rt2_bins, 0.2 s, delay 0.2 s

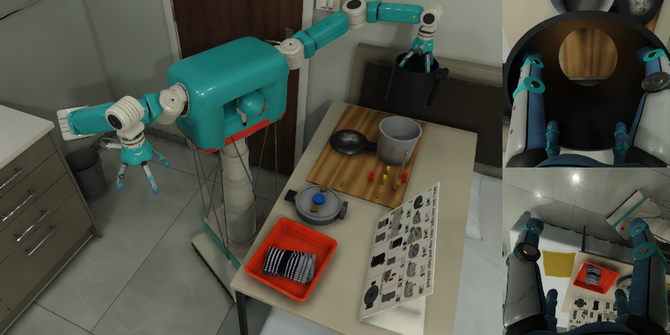R 320 -494 450, 0 0 -100, 0 100 0, 126, tips 0 -73 123, 72 0 123, 0 72 123, -72 0 123. L 335 708 357, -1 0 -100, -30 -95 0, 126, tips 0 79 117, 75 0 123, 0 -72 125, -75 0 123. Base. Camera 1149 -697 1239, -59 40 -70, 59 81 -3

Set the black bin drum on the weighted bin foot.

0 128 128 128 128 128 128 0 128 128 128 128 128 128 128 128 128 128 128 128 135 91 129 128 128 128 0 128 128 128 128 128 128 128 128 128 128 128 128 128 128 128
